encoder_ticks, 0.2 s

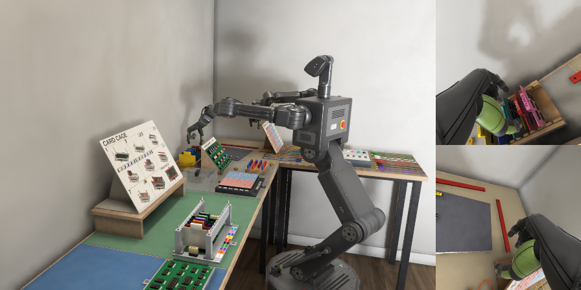R joints 94 33 -92 95 -122 79 -105, 579 -123 187, 0 1 -100, 99 -16 0, 39, tips 15 10 124, 15 84 125, 6 44 74, -10 40 66, -22 39 59. L joints 98 36 -112 68 66 -60 73, 668 308 132, 1 0 -100, -87 -49 -1, 39, tips 15 -9 124, 15 -83 125, 6 -43 74, -10 -40 66, -21 -39 59. Torso joints 407. Base. Camera -1001 1703 702, 70 -66 -26, -69 -73 2
3114,2420,1006,3131,657,2945,855,39,15,10,124,15,84,125,6,44,74,-10,40,66,-22,39,59,3158,2460,775,2821,2796,1365,2878,39,15,-9,124,15,-83,125,6,-43,74,-10,-40,66,-21,-39,59,407,0,0,2048

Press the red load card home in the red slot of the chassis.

3114,2419,1006,3130,658,2944,855,39,14,9,124,15,84,125,6,44,74,-10,41,66,-21,39,59,3158,2460,775,2820,2796,1366,2876,39,15,-10,124,15,-83,125,6,-43,74,-10,-41,66,-21,-39,59,407,0,0,2048
